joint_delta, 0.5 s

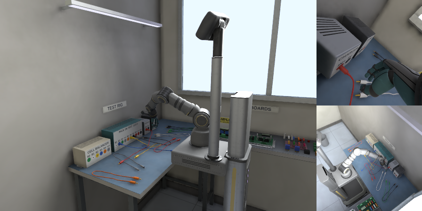R joints -17 55 -48 85 10 38 74, 542 -223 82, 11 7 -99, -1 -100 -7, 21, tips 13 23 104, 18 55 105, 4 56 105. Torso joints 576. Base. Camera -322 1138 625, 50 -84 -22, -86 -51 -2

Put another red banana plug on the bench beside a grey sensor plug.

R472496467509501551556496t500502500i500499500m500499499
